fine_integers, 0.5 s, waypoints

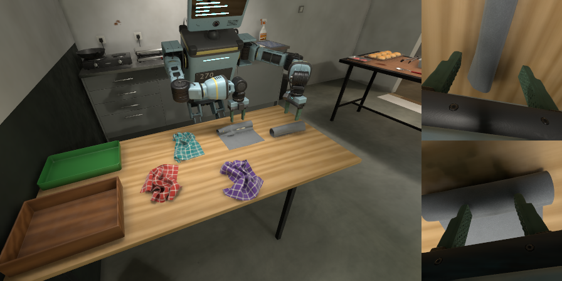R 443 13 76, 1 -1 -100, 1 100 -1, 60. L 585 278 113, -1 -1 -100, -100 0 1, 80. Base. Camera 1370 -480 681, -76 26 -59, 35 94 -4
44321,1327,7564,127,31310,-120,5968,58471,27812,11328,22160,-22134,-13,7973,0,0,0

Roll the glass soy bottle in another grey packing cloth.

44279,1338,7164,126,31326,-119,5968,58484,27817,11320,22160,-22135,-15,7973,3,25,0
